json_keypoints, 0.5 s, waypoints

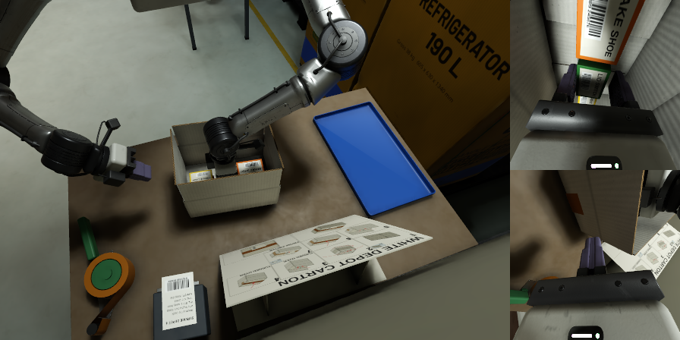R 414 -237 186, 9 66 -74, 10 74 67, 0. L 423 -37 88, -1 0 -100, 99 -15 -1, 52. Base. Camera 820 -102 808, -46 18 -87, 33 94 2
{"right": {"points": [403.3, -316.6, 275.1, 413.4, -244.4, 179.2, 415.4, -229.7, 192.6]}, "left": {"points": [423.6, -36.6, 207.7, 458.5, -42.0, 87.5, 387.5, -31.4, 87.9]}, "base": [0.0, 0.0, 0.000]}

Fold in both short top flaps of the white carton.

{"right": {"points": [404.0, -310.2, 275.5, 414.1, -238.0, 179.7, 416.1, -223.3, 193.0]}, "left": {"points": [422.1, -36.2, 314.8, 457.9, -40.7, 194.8, 386.1, -32.0, 194.8]}, "base": [0.0, -0.1, 0.000]}
